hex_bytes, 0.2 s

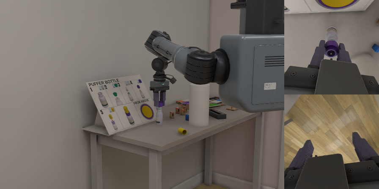R 694 150 2024, 0 100 0, 94 0 35, 94. L 90 398 1965, 0 100 0, 78 0 63, 32. Base. Camera 510, 0 17 98, 100 0 0

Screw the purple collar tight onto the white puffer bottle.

8008008008008008000007FF800862800800800B4A800800800
